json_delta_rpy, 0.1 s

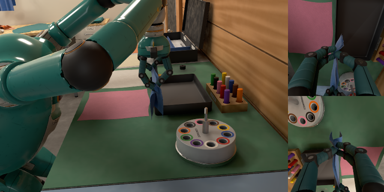R 495 -204 147, -1 0 -100, -99 11 1, 0, tips 0 -5 142, 12 7 144, -12 6 144. L 511 -27 150, 0 0 -100, 100 -10 0, 0, tips 0 5 142, 12 -7 144, -12 -8 144. Base. Camera 395 -926 433, 8 91 -40, 99 -12 -7

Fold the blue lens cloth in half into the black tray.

{"base": {"forward": -0.4, "left": 0.1, "turn_left": -0.1}}
